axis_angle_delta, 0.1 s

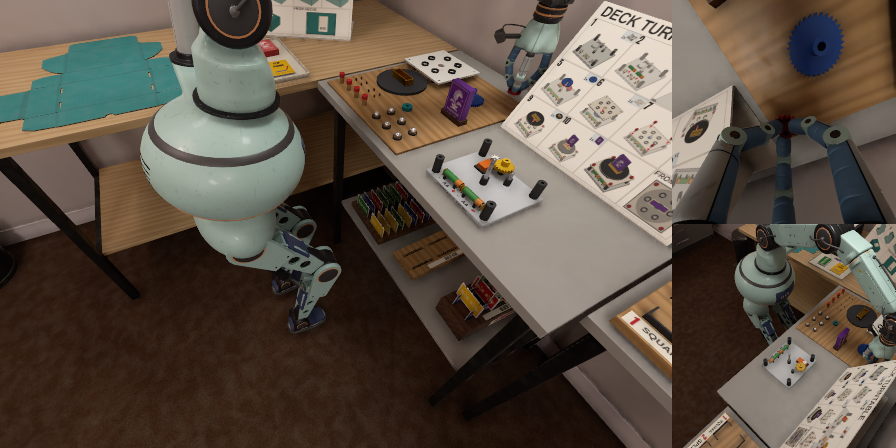R 627 -117 876, 1 -1 -100, 84 54 0, 10, tips 0 -11 146, 13 7 146, -12 6 146. Base. Camera -155 -623 1278, 30 57 -77, 89 -45 2

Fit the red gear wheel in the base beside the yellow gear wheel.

position: -4.1 -0.6 2.9; rotation: 0.00 0.00 1.00 3.5; gripper: 0.0; thumb: 0.0 1.0 -0.5; index: -1.4 -0.8 -0.8; middle: 1.3 -0.6 -0.7
base: 0.0 0.0 0.0
